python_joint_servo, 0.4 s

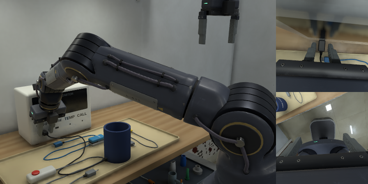R joints -44 21 -2 79 -14 93 43, 377 -13 397, 0 0 -100, 0 -100 0, 110. L joints 37 61 29 50 -52 45 12, 684 490 60, 42 12 -90, 28 -96 0, 31. Torso joints 526. Base. Camera -247 575 447, 86 -43 -26, -44 -90 1
right.servo_j([-0.777, 0.375, -0.037, 1.376, -0.243, 1.631, 0.755])
right.gripper.move(0.110)
left.servo_j([0.640, 1.068, 0.504, 0.872, -0.912, 0.777, 0.208])
left.gripper.move(0.031)
torso.move(0.526)
base.move(0.000, 0.000, 0.000)

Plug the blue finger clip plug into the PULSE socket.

left.servo_j([0.641, 1.035, 0.505, 0.900, -0.904, 0.786, 0.214])
